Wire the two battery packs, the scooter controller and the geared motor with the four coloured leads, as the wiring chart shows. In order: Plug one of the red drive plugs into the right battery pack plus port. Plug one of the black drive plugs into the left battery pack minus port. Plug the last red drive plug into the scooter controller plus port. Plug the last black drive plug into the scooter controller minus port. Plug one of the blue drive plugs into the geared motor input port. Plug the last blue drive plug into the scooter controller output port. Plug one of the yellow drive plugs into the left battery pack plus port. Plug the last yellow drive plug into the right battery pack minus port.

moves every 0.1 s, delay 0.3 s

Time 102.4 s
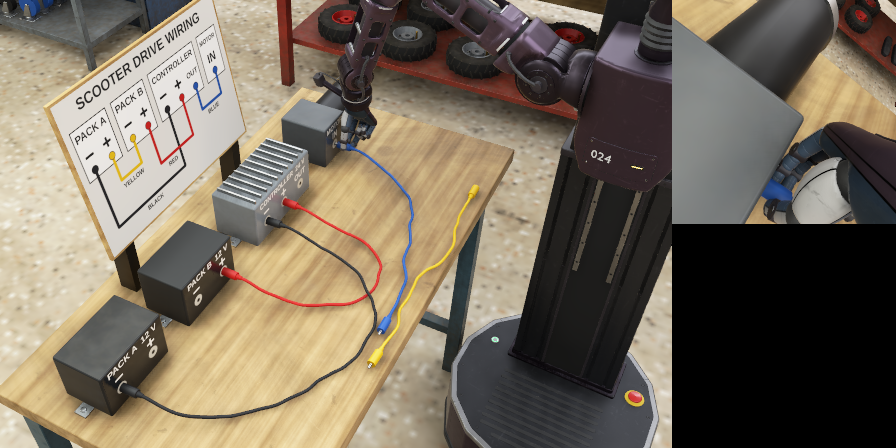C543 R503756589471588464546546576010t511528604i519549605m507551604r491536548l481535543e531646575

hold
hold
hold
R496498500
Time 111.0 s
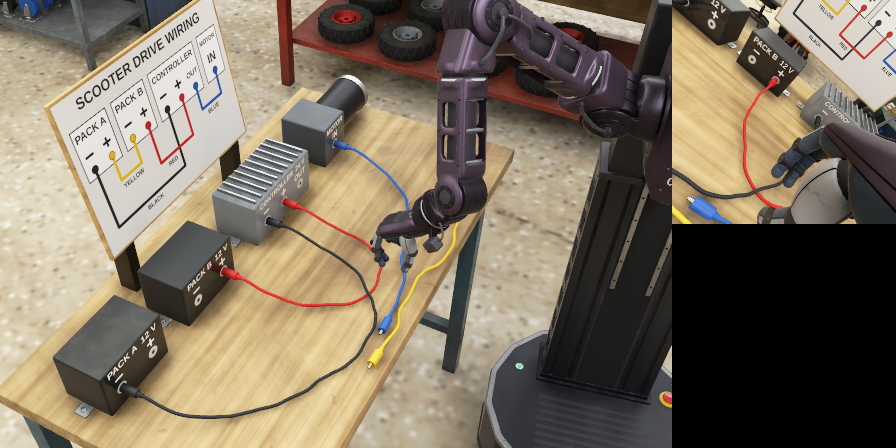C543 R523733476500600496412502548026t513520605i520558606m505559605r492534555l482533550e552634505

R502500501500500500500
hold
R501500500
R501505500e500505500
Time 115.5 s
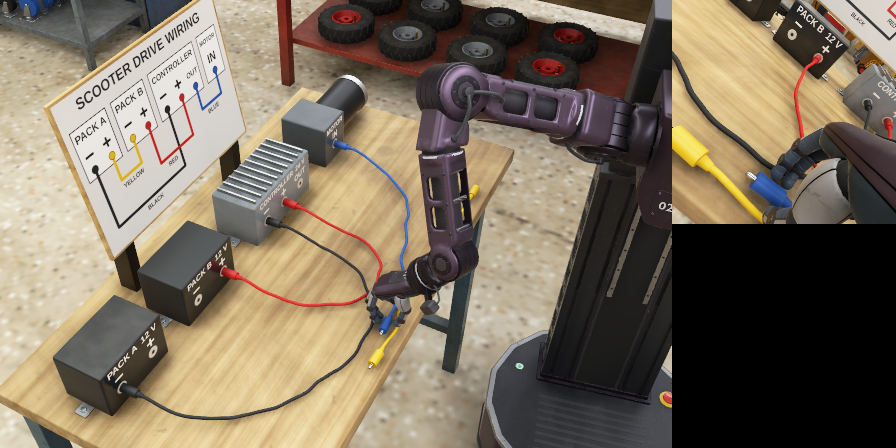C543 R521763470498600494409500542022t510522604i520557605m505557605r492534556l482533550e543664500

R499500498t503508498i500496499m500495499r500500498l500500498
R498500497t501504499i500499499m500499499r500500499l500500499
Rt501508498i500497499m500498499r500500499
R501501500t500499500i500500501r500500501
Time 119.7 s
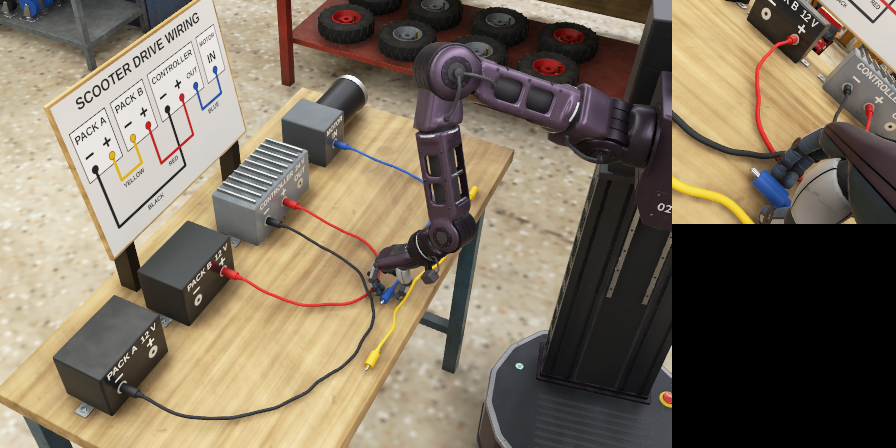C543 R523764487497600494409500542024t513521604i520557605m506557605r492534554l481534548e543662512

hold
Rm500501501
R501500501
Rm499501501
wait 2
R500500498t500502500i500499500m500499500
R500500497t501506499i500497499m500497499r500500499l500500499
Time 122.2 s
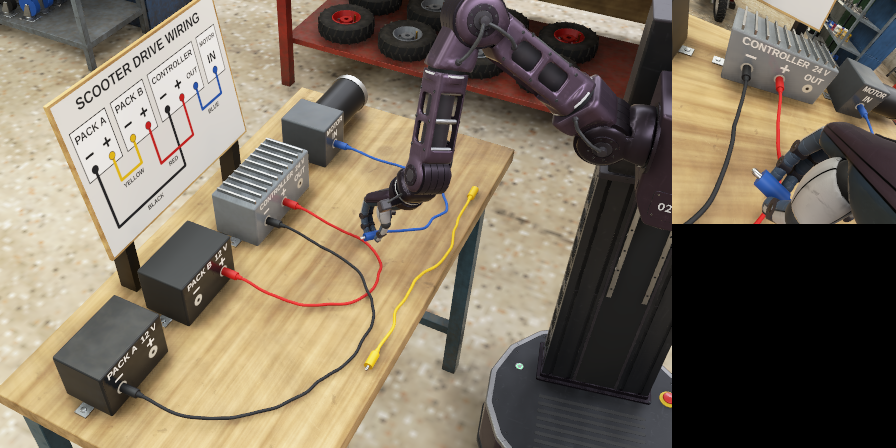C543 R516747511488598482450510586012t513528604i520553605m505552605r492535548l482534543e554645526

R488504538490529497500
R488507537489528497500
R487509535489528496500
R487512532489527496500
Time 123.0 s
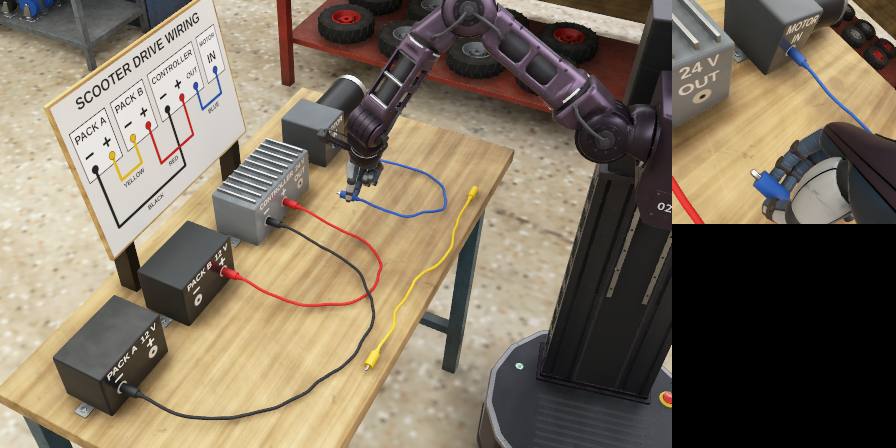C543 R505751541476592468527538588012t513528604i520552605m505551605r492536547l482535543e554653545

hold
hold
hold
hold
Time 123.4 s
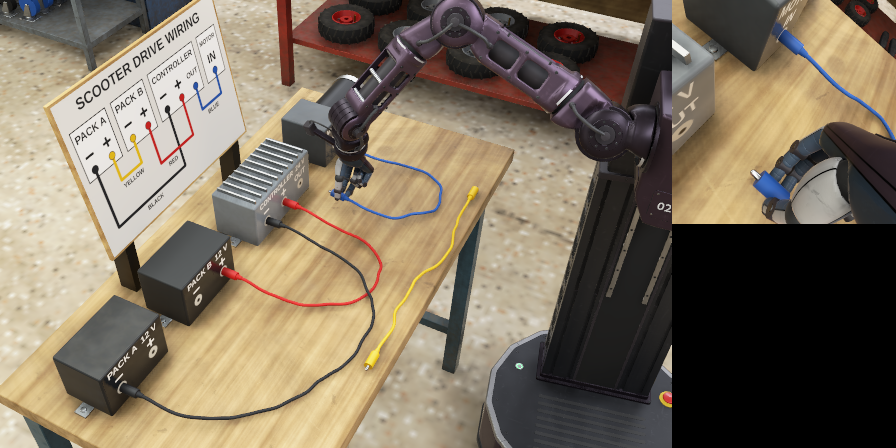C543 R500756547473589464545544578012t513528604i520552605m505551605r492536547l482535543e552661550

hold
R501498499
Rt502511496
hold
hold
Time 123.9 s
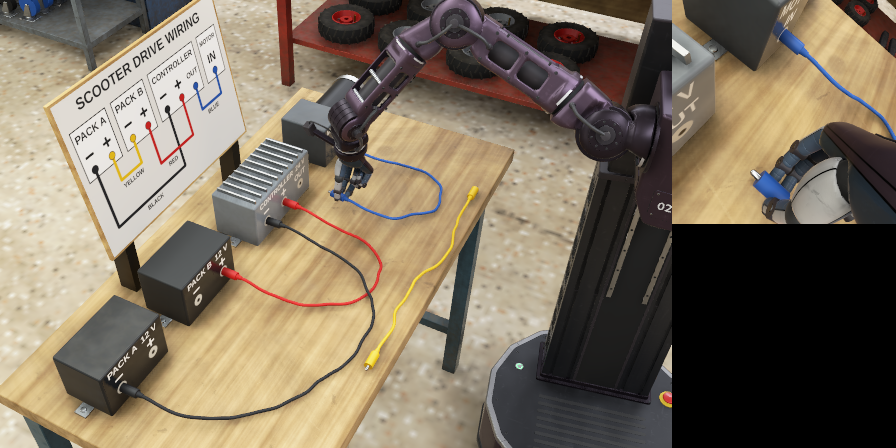C543 R500756547473590465545544578012t513528604i520552605m505551605r492536547l482535543e551661550

R489499504500497500500
R478499509500493500500
R473500512500492500500
R473500512500493501500
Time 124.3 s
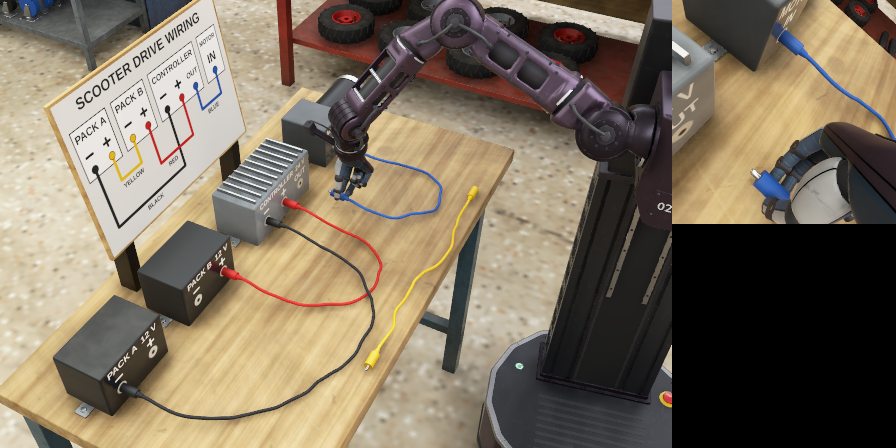C543 R500756547473590465544544578012t514528604i520552605m505551605r492536547l482535543e552661550

R480499510
R487499506
R493499503501500500500
R495499502
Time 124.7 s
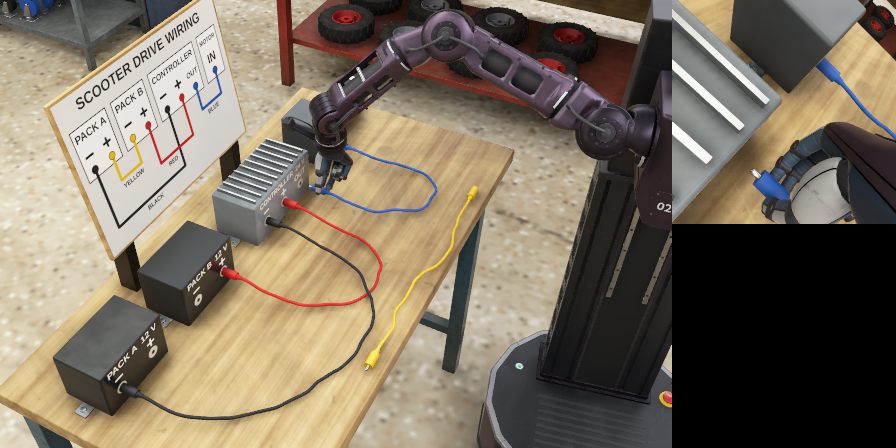C543 R489756552477589462536545582012t514528604i520552605m505551605r492536547l482535543e549668550

R496499501
R498499501
hold
R500499500
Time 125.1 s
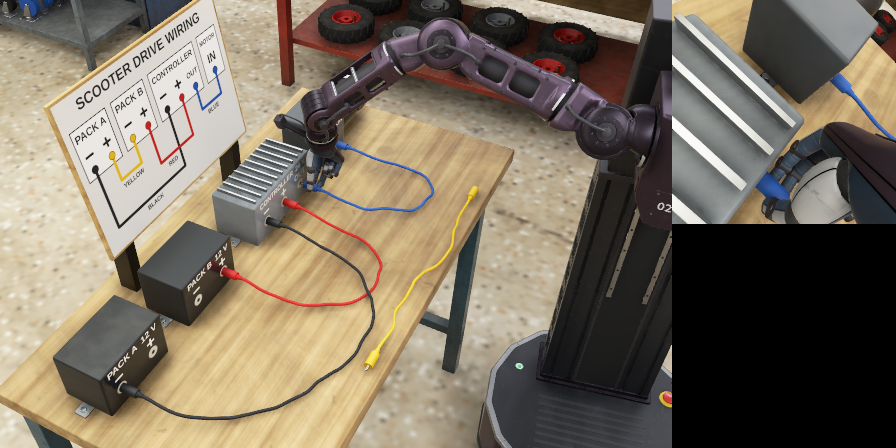C543 R486756554477590462536544582012t514528604i520552605m505551605r492536547l482535543e547671550

hold
hold
hold
Rt504521492i498489497m499490496r500500501l500500501
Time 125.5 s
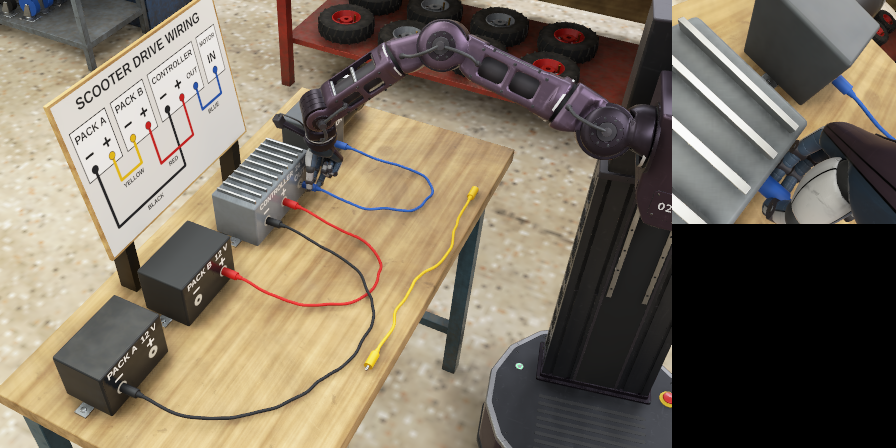C543 R485756554477590462536544582012t513528604i520552605m505551605r492536547l482535543e547672550

Rt506534482i497483493m499483491
Rt507539476i497479491m499480489
Rt507539475i497479490
Rr500500499
Rt507539475l500500499
hold
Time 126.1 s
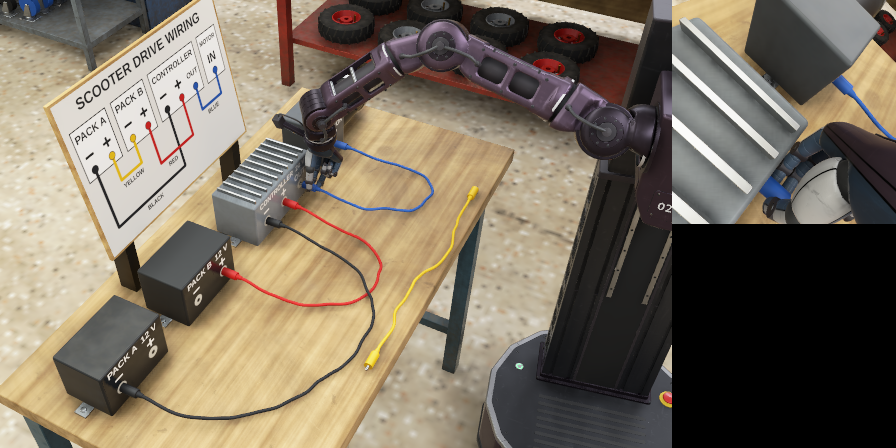C543 R485756554477590462536544582010t513529604i518551605m504550605r492536548l482535543e547672550

hold
R497499500500502501500
R495499501500503501500
R494498502500504501500
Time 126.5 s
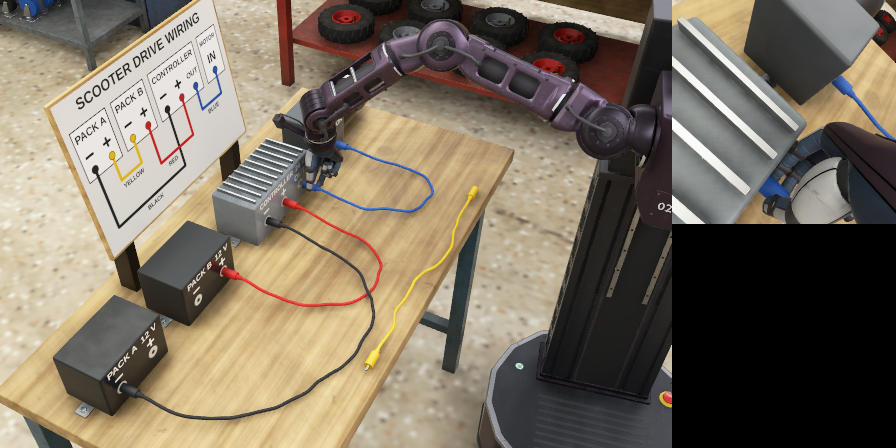C543 R486756554477590462536544582010t513529604i521551605m505551605r492536547l481535543e547672550

R493498503500503501500
R493498503501502502500
R492498503501501503500
R492497503
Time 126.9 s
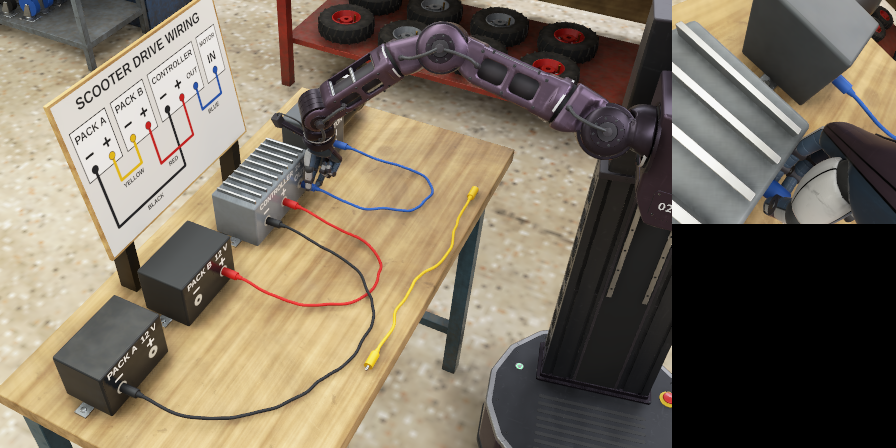C543 R485756554476590463538544581010t512529604i521551605m505551605r492536547l481535543e546673549

R494498502
R496498501t510539474m499480488
R499499500
R499499500
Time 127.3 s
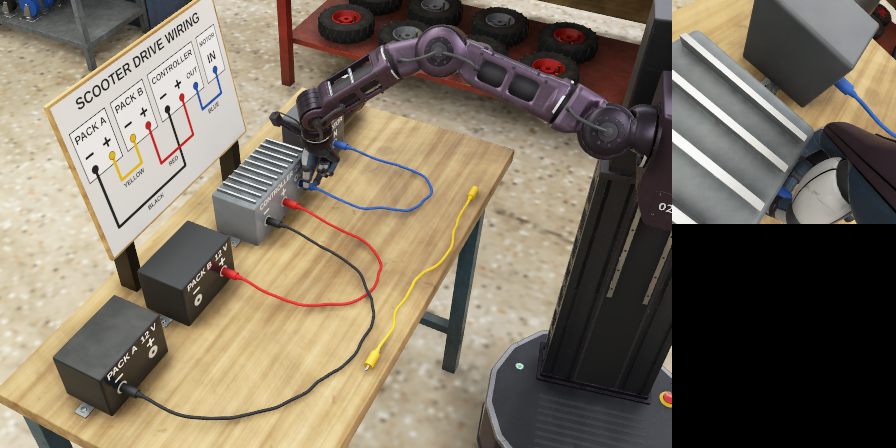C543 R483756555474589464540544580009t511529604i521551605m505551605r492536547l481535543e545674549

hold
hold
R501499499
R504499498
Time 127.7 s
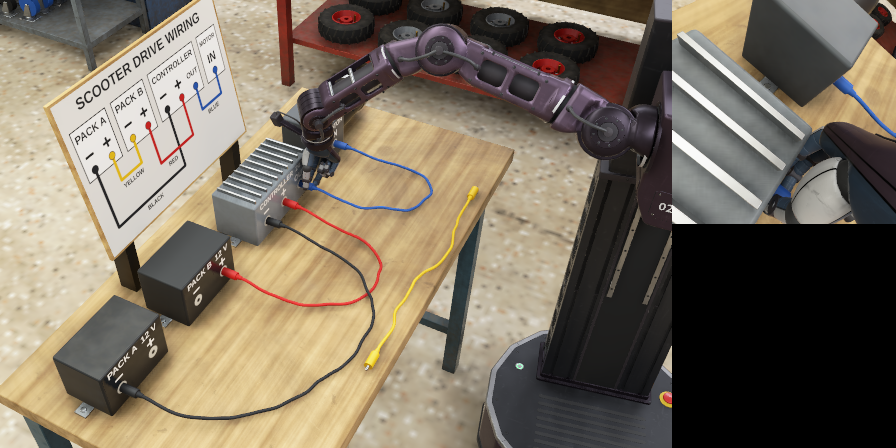C543 R484756555473589464540544580009t513529604i521551605m506551605r492536547l481535543e546674549

R504499498
Rt506531484i496484493m498485492
Rt501512496i498494498m499494498
Rt499499500i500501500m500501500
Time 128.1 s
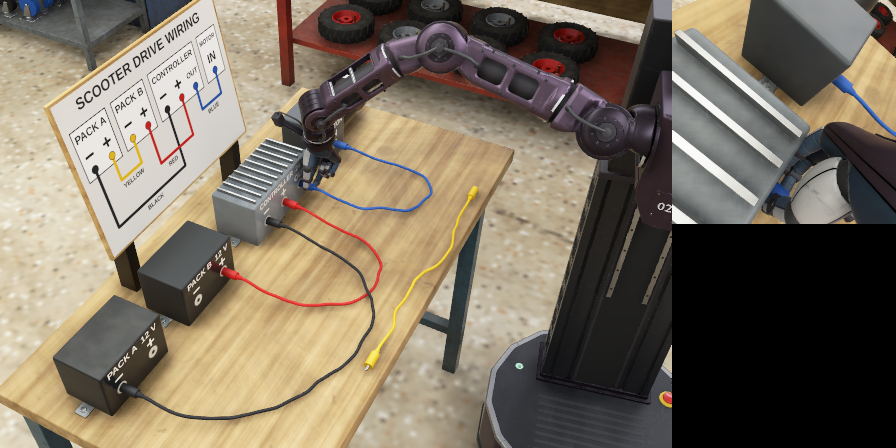C543 R484756555473589464539545580010t514529604i521551605m506551605r492536547l481535543e546673549

Rt499497500i500503500m501503500
Rt499496500i500505500m501505500
R502499498t499494500i500506500m500507500r500500503l500499503
Rt498495500i499503500m499504500r500499503
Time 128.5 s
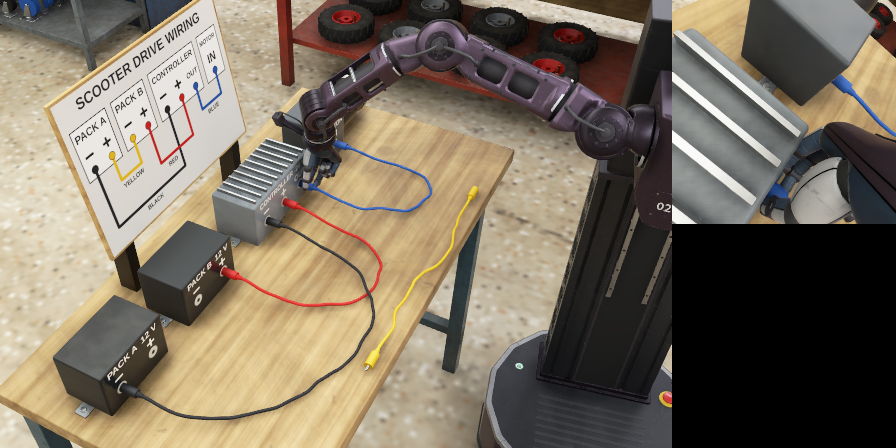C543 R484756555473589464539545580013t515526604i522552605m506552605r492536547l481535543e546672549

Rt499498500r500498506l501499505
Rr500500504l501499502
R503499498i499500500r500500503l500500501
R504498498r500500502l500500501
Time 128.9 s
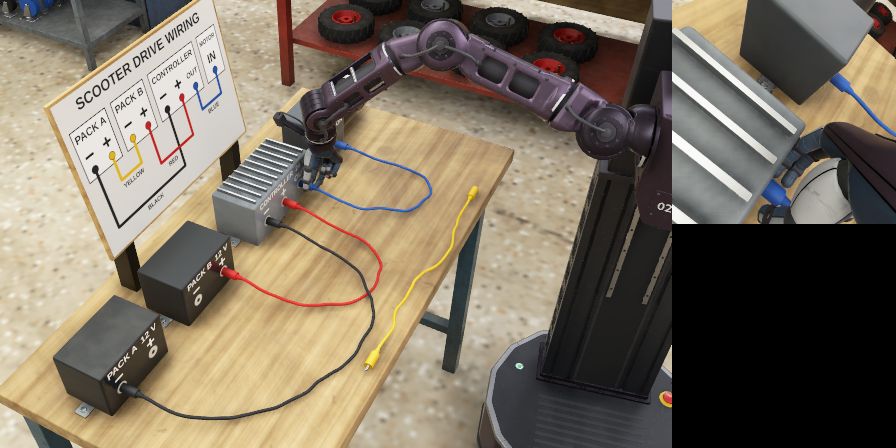C543 R485756554473589464539545580024t513521604i521557605m506558605r492535550l481534545e547672549

Rl500500502
R502499498
Rr500500501
Rl500500501
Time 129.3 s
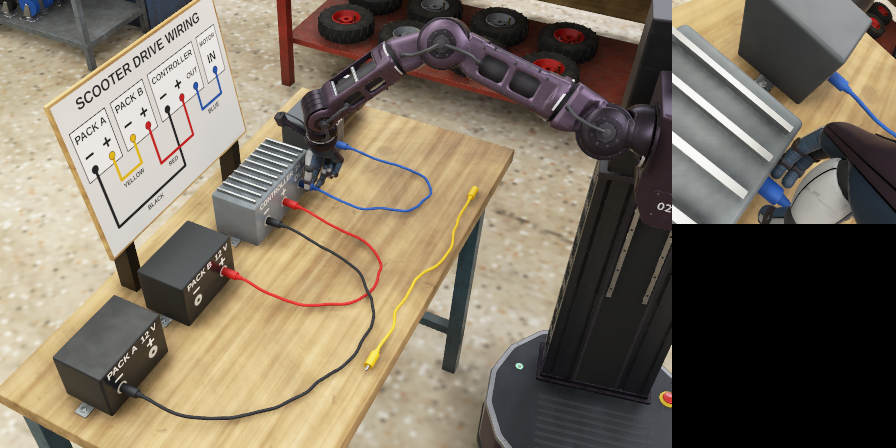C543 R485755554473589464539545580024t513521604i520557605m505558605r492534554l482533547e547671549

hold
R503493498t500499500i500501500m500501500
R507482497
R512468492i500501500
R517457484501498501500
R520453474502496502500
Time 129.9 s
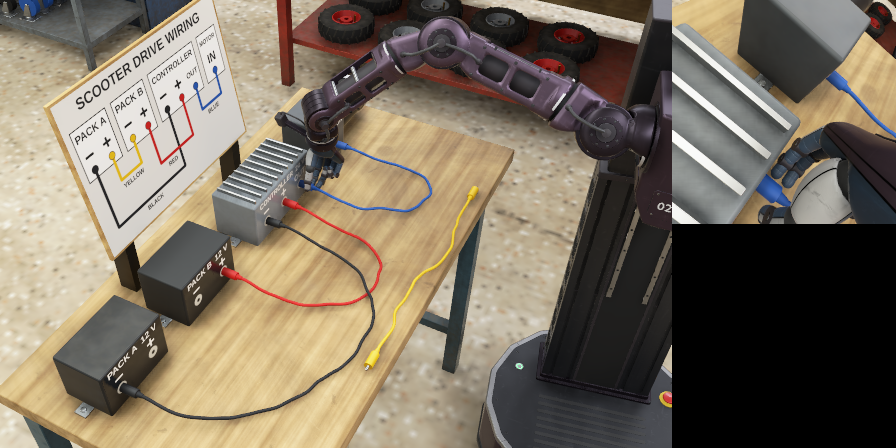C543 R486755554473589464539545580024t513521604i520557605m505558605r492534555l482533549e547670550

R521457467502495503500
R520466466502496502500
R518477471501497501500
R513488480500498501500
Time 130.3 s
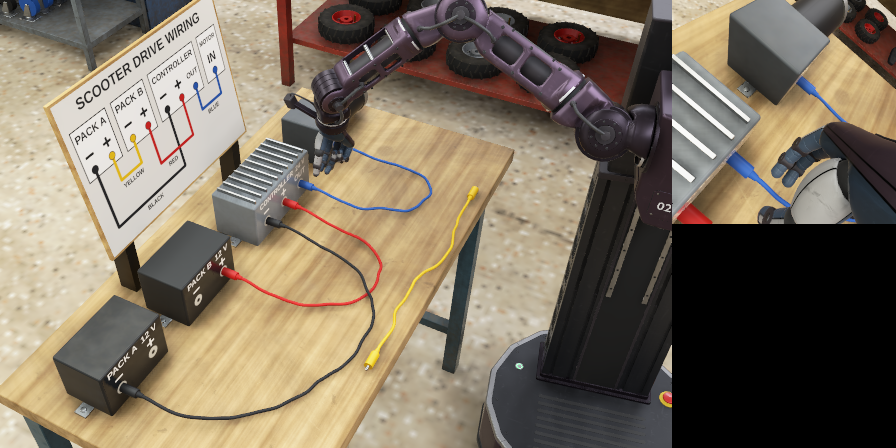C543 R491740548472589465537544582026t513520604i520558605m505559605r492534555l482533549e554656550

R506495490e503497501
R502499497500499500500e500502503
hold
hold
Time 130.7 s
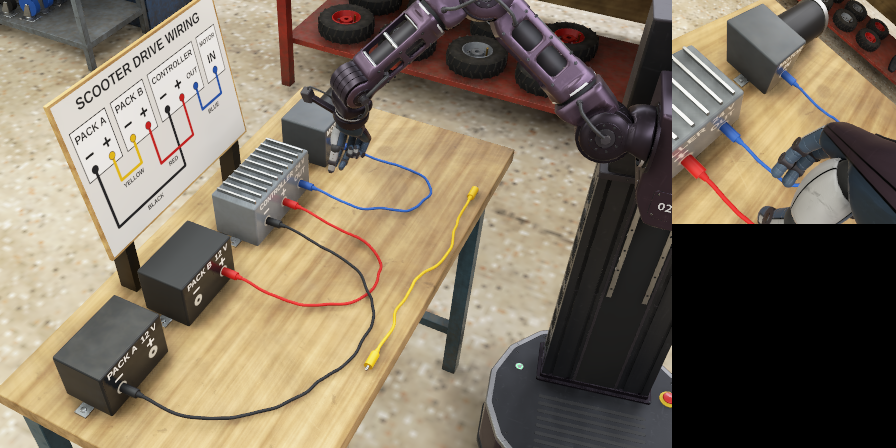C543 R498730538471589465532543584026t513520604i520558605m505559605r492534555l482533549e560646546

R501499499
R501497499
R501494499e498496500
R501490499e498491500
R501485499e498486500
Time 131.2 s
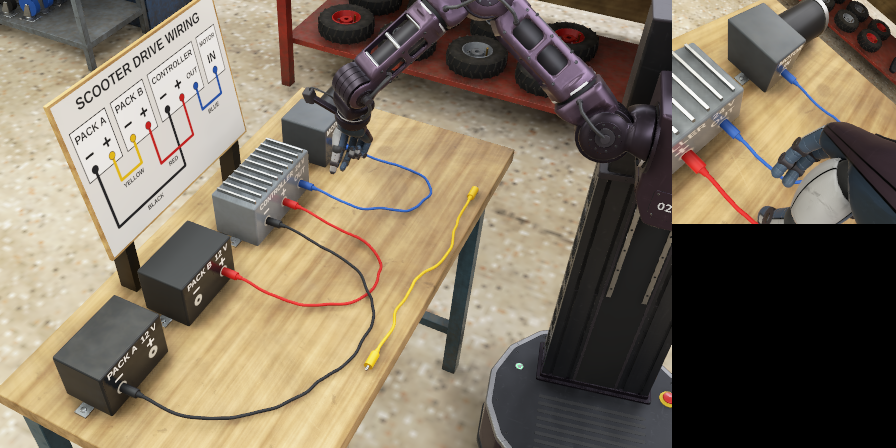C543 R499729537471589465531543585026t513520604i520558605m505559605r492534555l482533549e561646547

R501482499e498484500
R501478499e499480500
R501475499e499479500
R501472499e500477500
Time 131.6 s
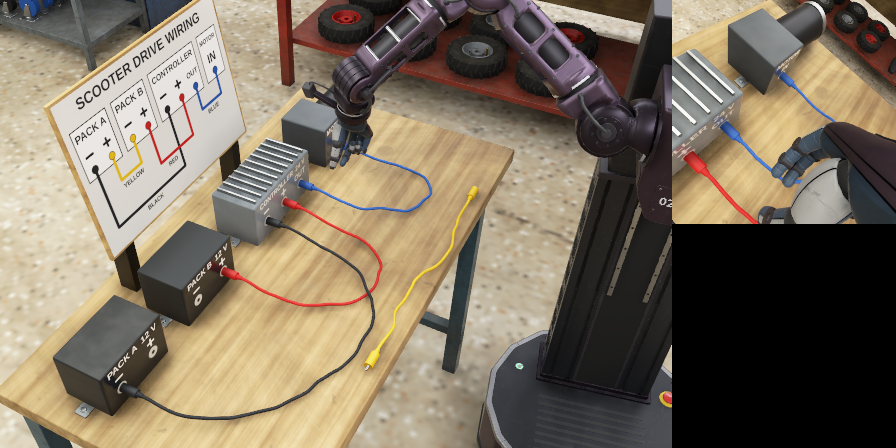C543 R499726537471589465531543585026t513520604i520558605m505559605r492534555l482533549e561642547

R501473499e500478500
R501476499e499479500
R501478499e498480500
R500478499e498480500
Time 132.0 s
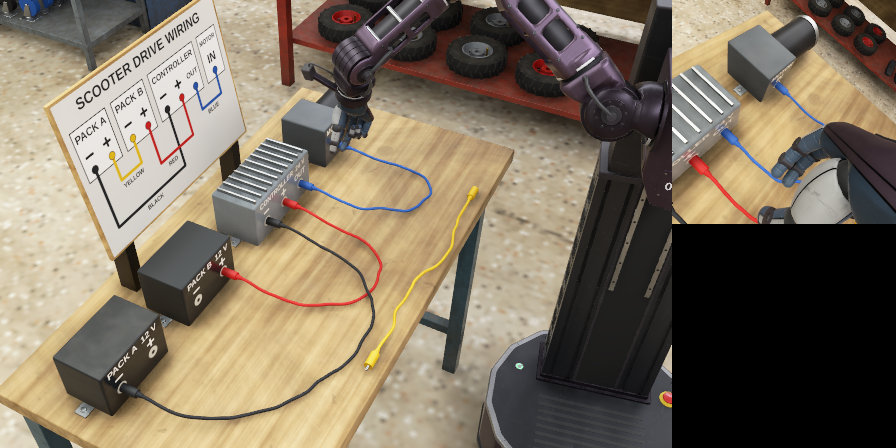C543 R499716537471589465531543585026t513520604i520558605m505559605r492534555l482533549e561633547

R501477499e498479500
R501476499e499478500
R501476499e499478500
R501477499e498479500
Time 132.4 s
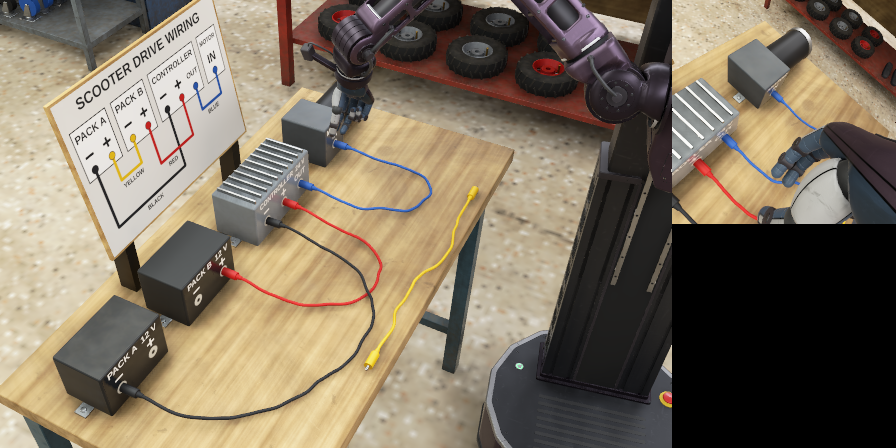C543 R499706537471589465531543585026t513520604i520558605m505559605r492534555l482533549e561624547

R501477499e498479500
R501478499e498479500
R501477499e499479500
R501477499e499479500
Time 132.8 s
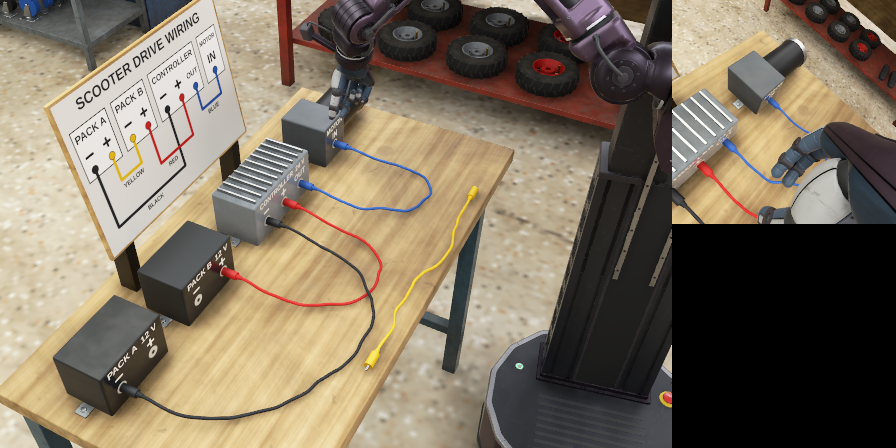C543 R499697537471589465531543585026t513520604i520558605m505559605r492534555l482533549e561615547

R501477499e499479500
R501477499e499479500
R501478499e498480500
R501477499e499479500
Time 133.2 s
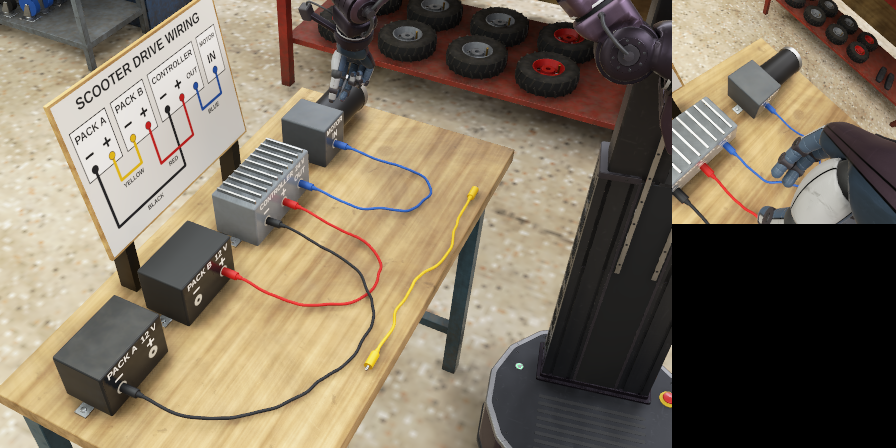C543 R498688537471589465531543585026t513520604i520558605m505559605r492534555l482533549e561605547

R501478499e498480500
R501478499e499480500
R501479499e498481500
R501479499e498480500
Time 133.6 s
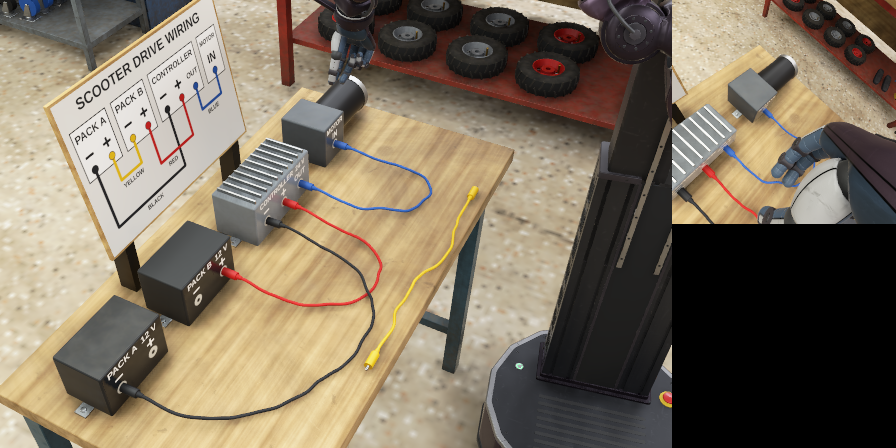C543 R498679537471589465531543585026t513520604i520558605m505559605r492534555l482533549e561596547

R502477499e498479500
R502476499e499479500
R501478499e499480500
R501478499e498481500
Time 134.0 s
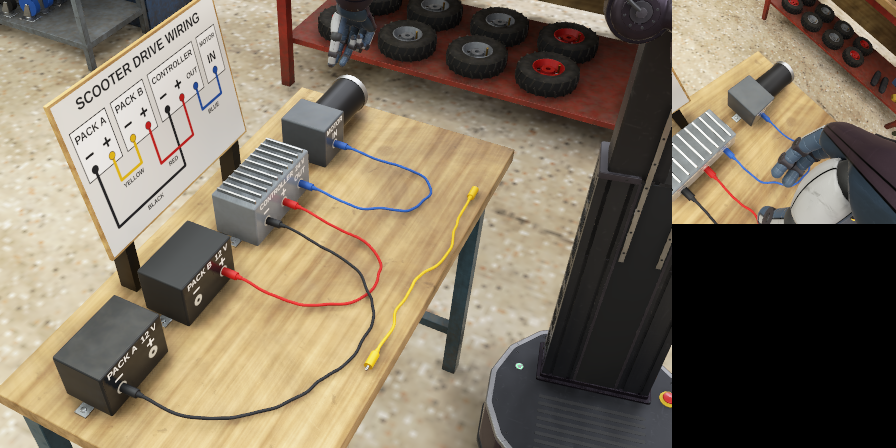C543 R498670537471589465531543585026t513520604i520558605m505559605r492534555l482533549e561588547

R501478499e498480500
R501478499e498480500
R501479499e498480500
R501481499e497481500
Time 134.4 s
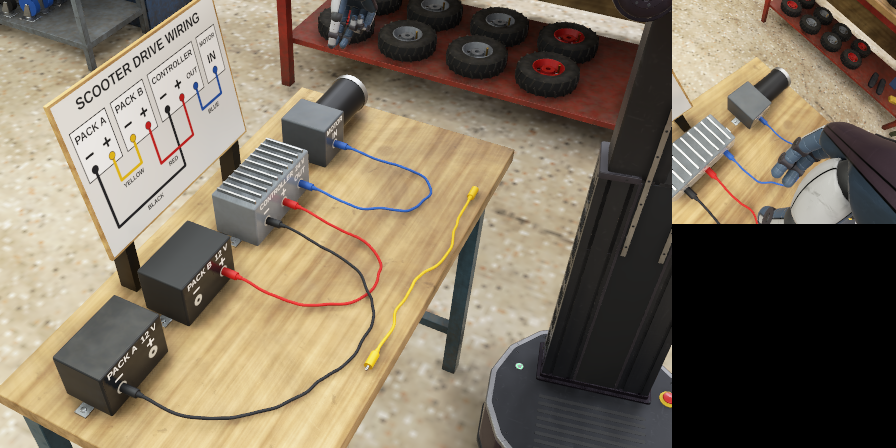C543 R499661537471589465531543585026t513520604i520558605m505559605r492534555l482533549e561579547

R501484498e496483499
R501489498e497488499
R501493499e498494500
hold
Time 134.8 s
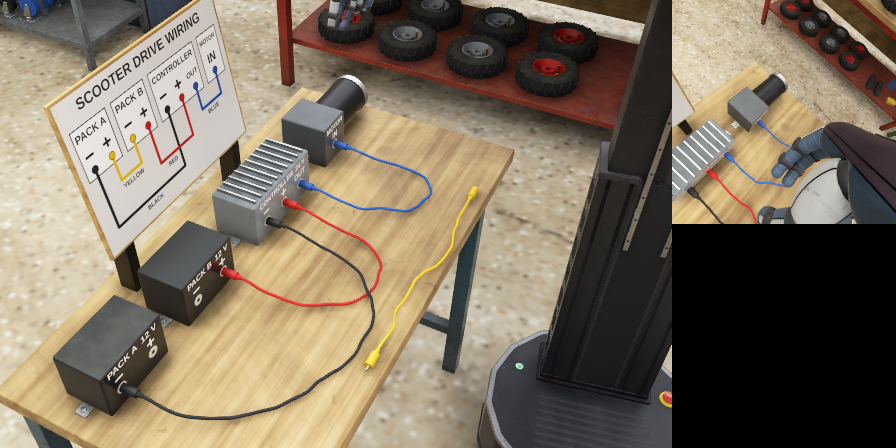C543 R498653537471589465531543585026t513520604i520558605m505559605r492534555l482533549e561570547

hold
hold
B501500499
B504501497
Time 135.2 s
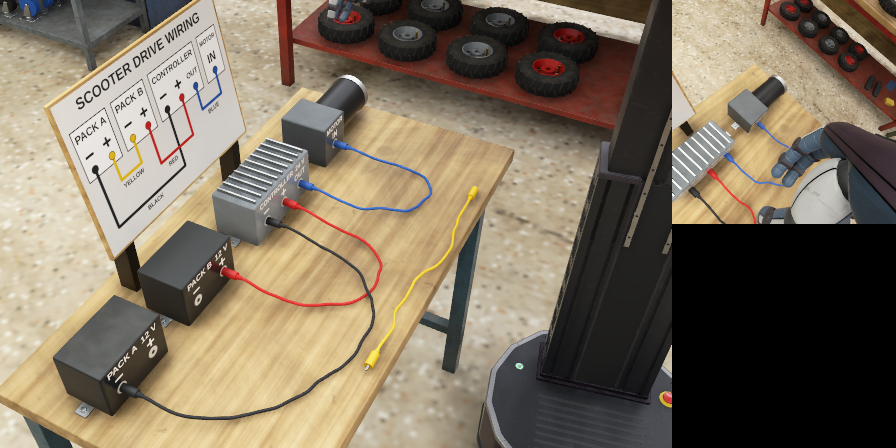C543 R498650537471589465531543585026t513520604i520558605m505559605r492534555l482533549e560566547

B510502492
B517502487
B524503482
B530504478
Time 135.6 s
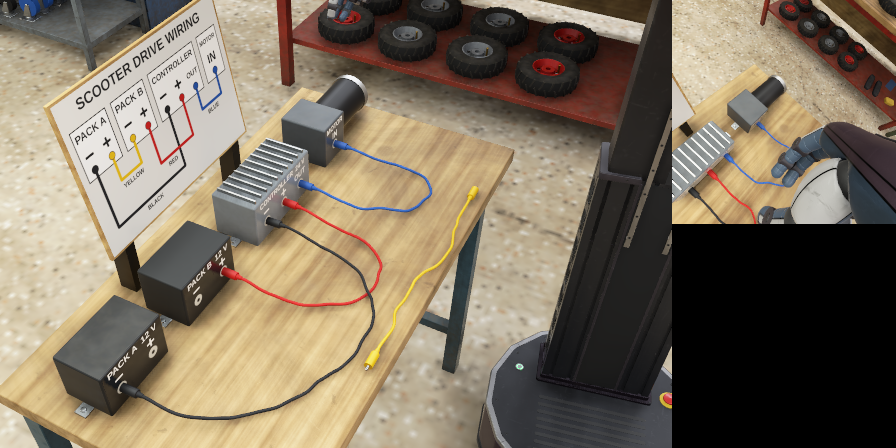C543 R498650537471589465531543584026t513520604i520558605m505559605r492534555l482533549e561566547

B536505473
B541506469
B547506465
B553507460
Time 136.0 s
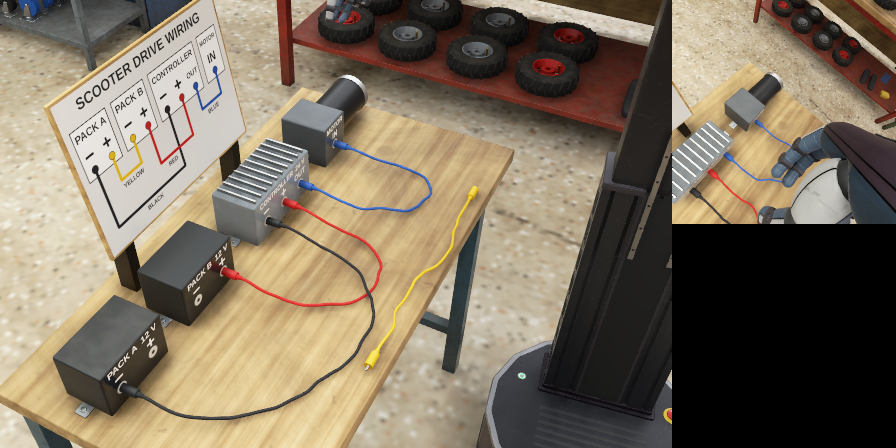C543 R498650535469589467536543583026t513520604i520558605m505559605r492534555l482533549e560566542

B557507457
B560507455
B564507452
R500500498 B566508450
